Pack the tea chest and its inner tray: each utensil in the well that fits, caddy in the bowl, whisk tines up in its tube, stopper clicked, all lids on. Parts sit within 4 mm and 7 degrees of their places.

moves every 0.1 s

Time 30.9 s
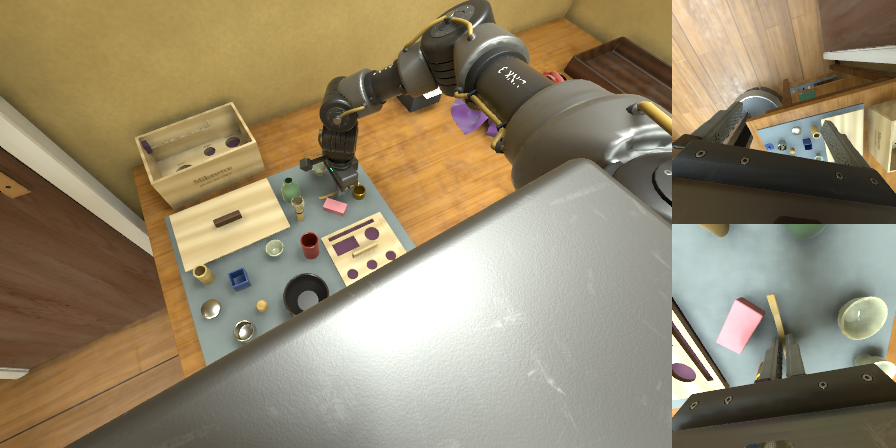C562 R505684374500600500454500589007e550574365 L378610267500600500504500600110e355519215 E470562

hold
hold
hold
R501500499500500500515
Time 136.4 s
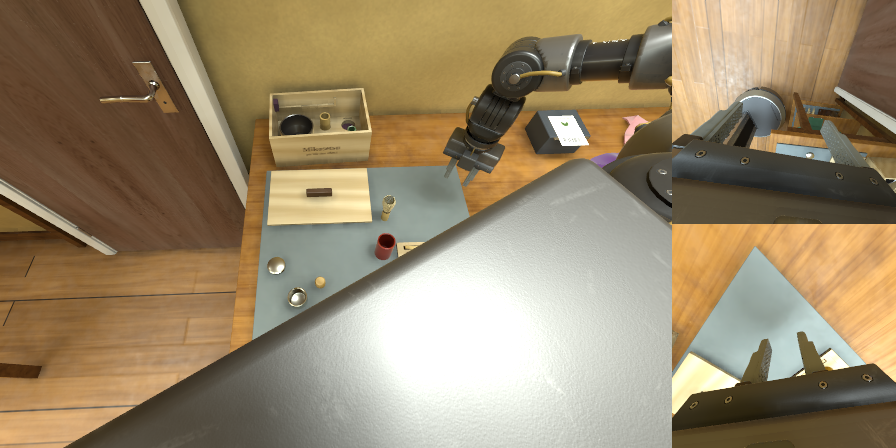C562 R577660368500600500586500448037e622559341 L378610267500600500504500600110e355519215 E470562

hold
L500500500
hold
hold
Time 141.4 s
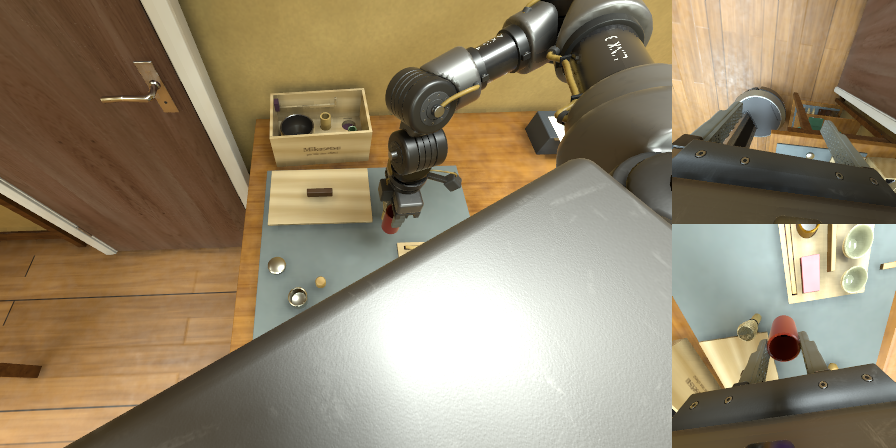C562 R535652339499600500508500400041e585558363 L378610267500600500504500600110e355520215 E470562

R506478521500512499500e516481497
R507481526e517484495
R506487525
R504492519500500500500
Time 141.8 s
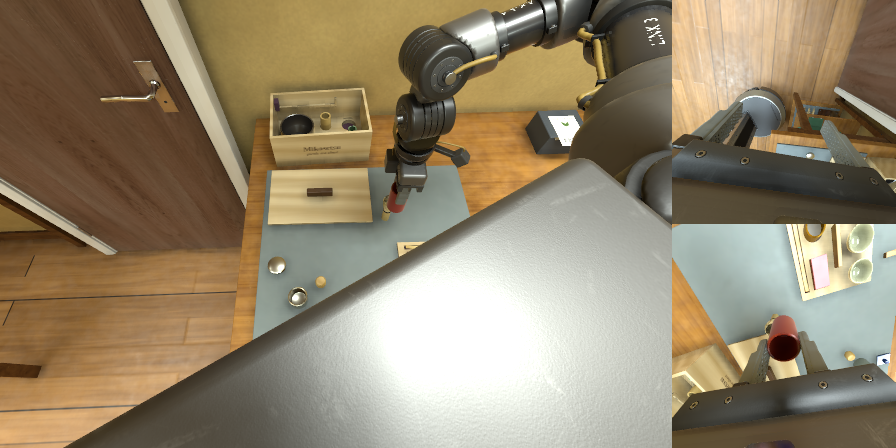C562 R537644348500600500498500400041e591551362 L378610267500600500504500600110e355519215 E470562

R502496511
hold
hold
hold
R501500500 B500500501
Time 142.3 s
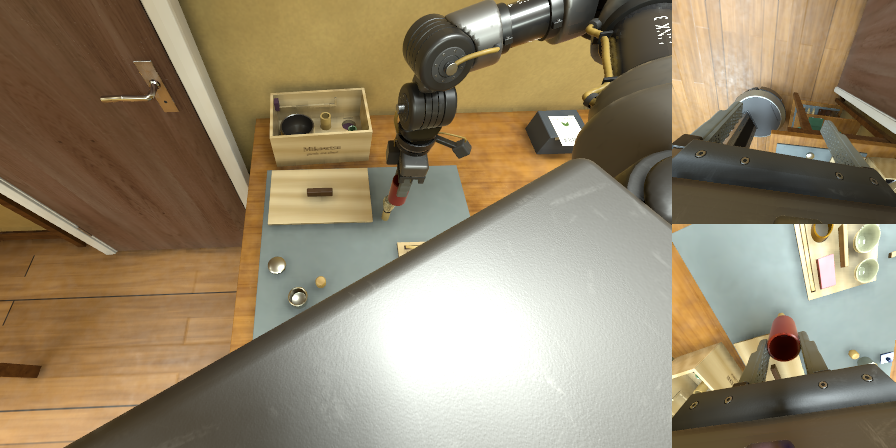C562 R538643351500600500498500400041e593550361 L378610267500600500504500600110e355519215 E470562

B500500509
B500500524
R498499499 L499500499 B500500542
R497499499 B500500555
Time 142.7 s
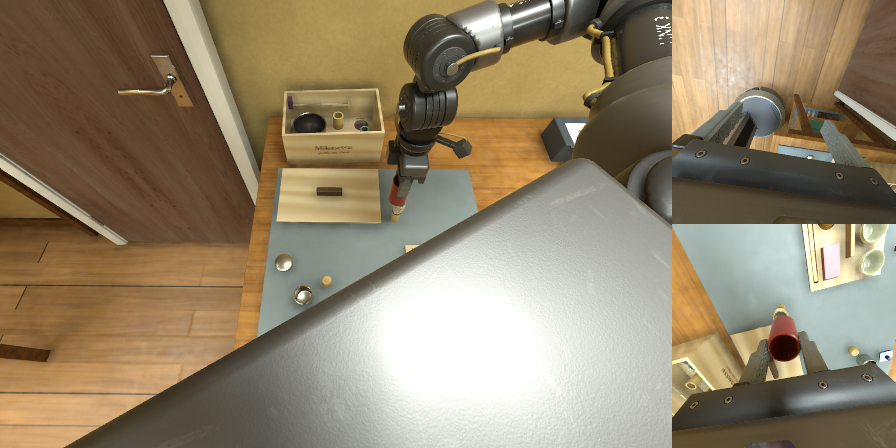C562 R538643351500600500498500400041e592550361 L378610267500600500504500600110e354519214 E470562

R497499499 L498501497 B500500563
B500500565
B500500563
L501499500 B500500556
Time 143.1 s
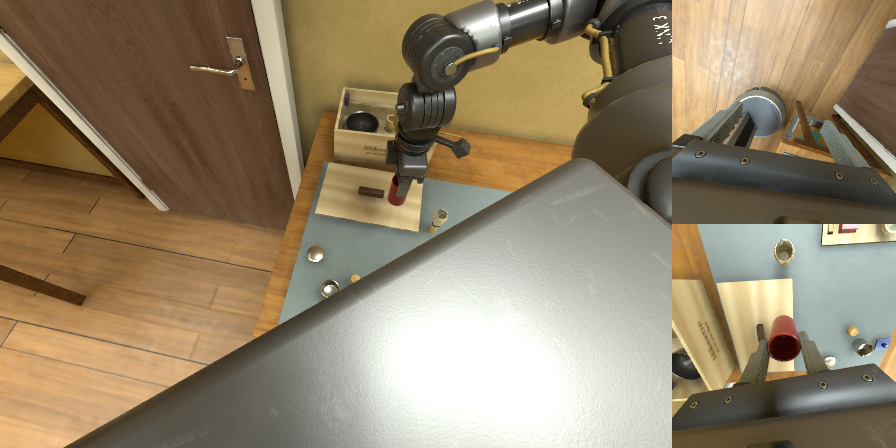C562 R538643351500600500498500400041e593551361 L378610267500600500504500600110e356520214 E470562

B500500545
B500500528
R501500500 L501500501 B500500512
R502500500 L502499502
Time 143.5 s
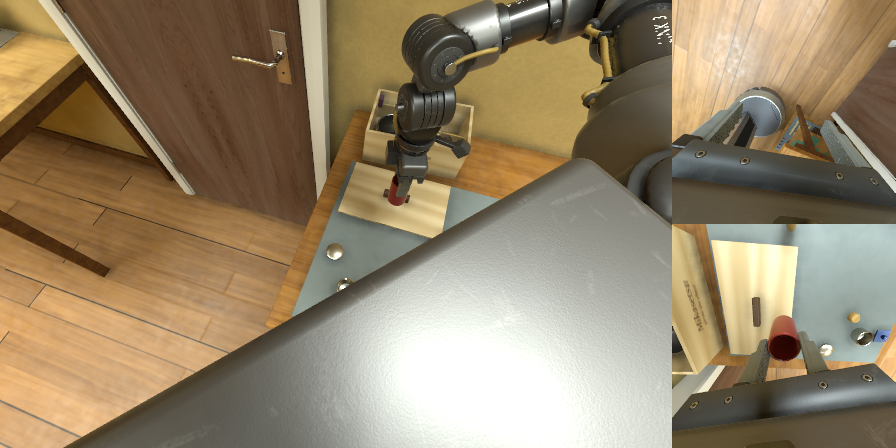C562 R538643351500600500498500400041e593551362 L378610267500600500504500600110e356520214 E470562

L502499502
hold
R500500500
hold
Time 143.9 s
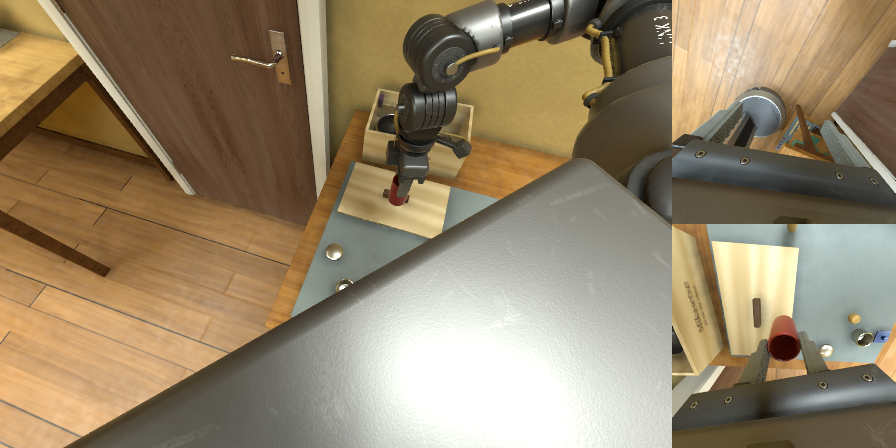C562 R538643351500600500498500400041e592551361 L378610267500600500504500600110e355519215 E470562

hold
hold
hold
R506499508500501500500
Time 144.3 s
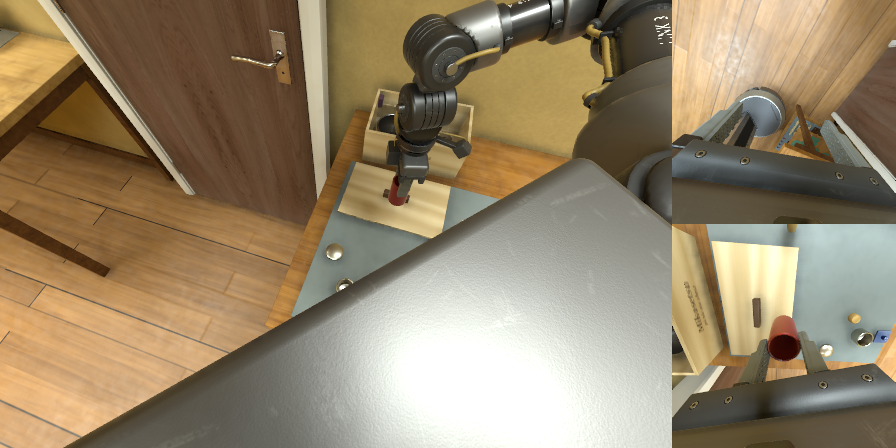C562 R538643351500600500498500400041e593551361 L378610267500600500504500600110e355519215 E470562

R512498518500504500500
R518497527500509500500
R523497533500515500500
R525497536500518500500
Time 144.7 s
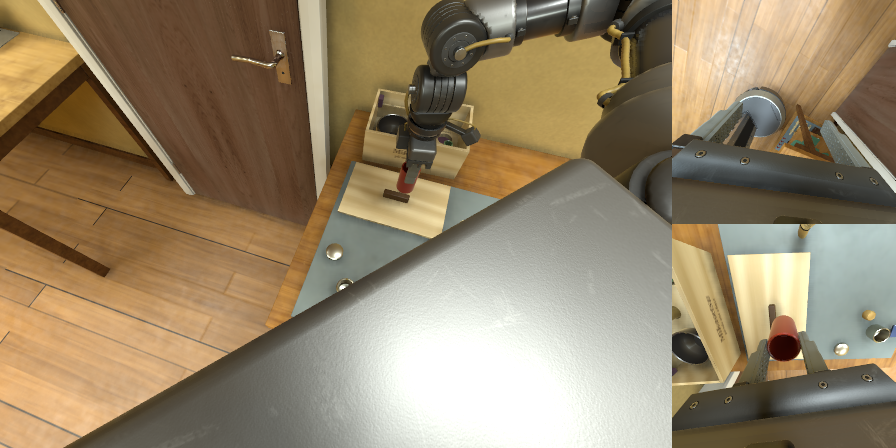C562 R545642361500600500485500401041e600550358 L378610267500600500504500600110e355520215 E470562

R525497536501520500500
R524497535501520500500
R524497535501520500500
R524497535500519500500e506496496
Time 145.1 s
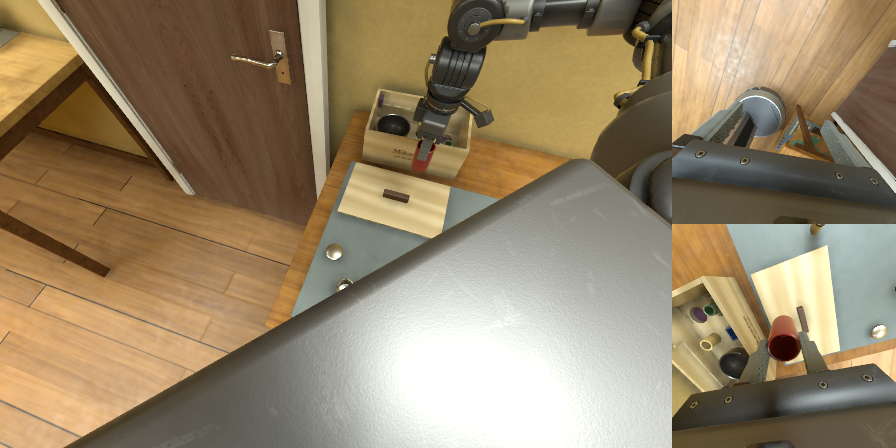C562 R555641376500600500458500409041e607550354 L378610267500600500504500600110e355520215 E470562

R524498535500519500500
R524499536501520499500
R524499535501520499500
R523498536501520500500
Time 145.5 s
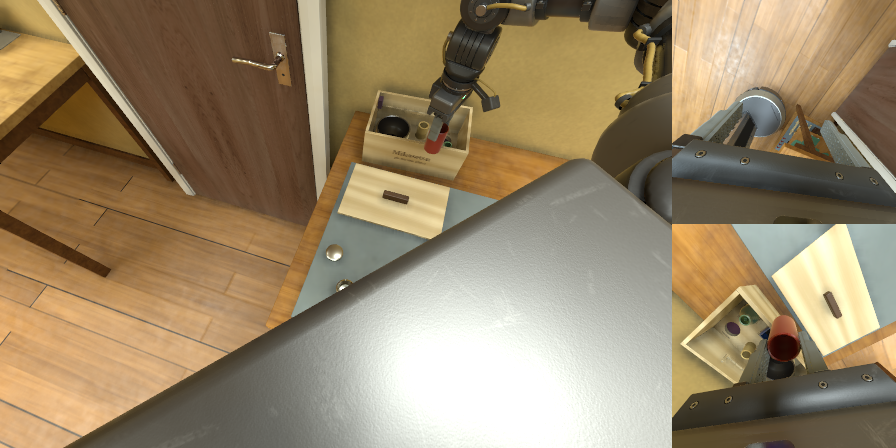C562 R564642389500600500437500423041e607550354 L378611267500600500504500600110e355520215 E470562

R523499535500519500500
R524500535500519500500
R525501536501519499500
R525502538501516499500
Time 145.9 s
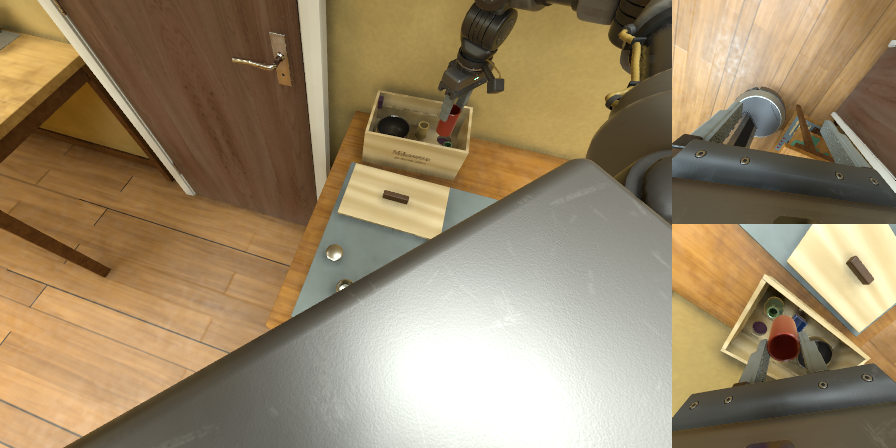C562 R575642406500600500416500446041e602552357 L378611267500600500504500600110e355520215 E470562

R525505537500512499500
R522514533500507500500
R517523526e465517513
R511533516501500499500
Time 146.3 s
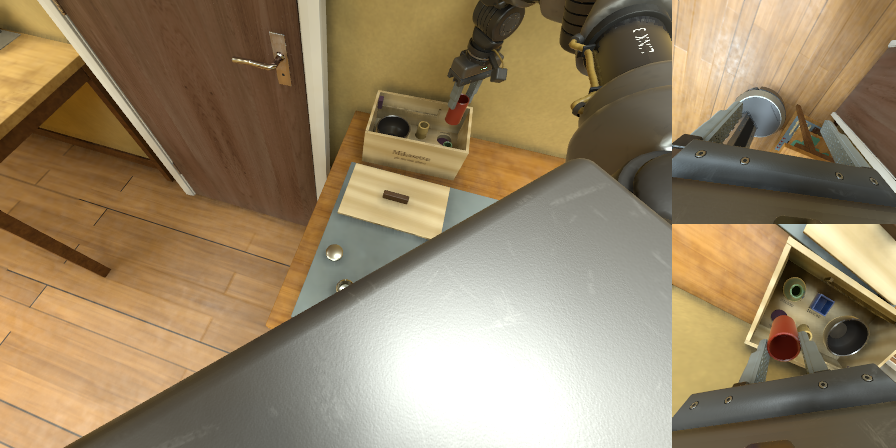C562 R583645419499600499410499457041e588557362 L378611267500600500504500600110e355520215 E470562

R506537509
R502536503
R501531501
R500523500
